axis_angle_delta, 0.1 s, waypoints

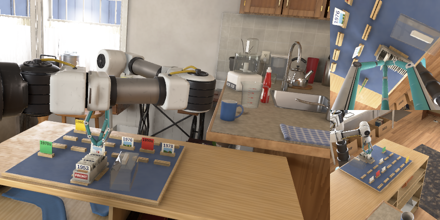R 302 -470 108, 9 9 -99, -70 72 0, 0, tips 0 -8 198, 4 3 198, -4 3 199. Base. Camera -772 -22 561, 80 -54 -27, -54 -84 8

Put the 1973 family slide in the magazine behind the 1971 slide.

position: -0.1 0.1 -0.5; rotation: 0.76 -0.65 0.01 1.7; gripper: 0.9; thumb: 0.0 1.3 -0.5; index: -1.6 -1.0 -0.8; middle: 1.7 -1.1 -0.9
base: 0.0 0.0 0.0
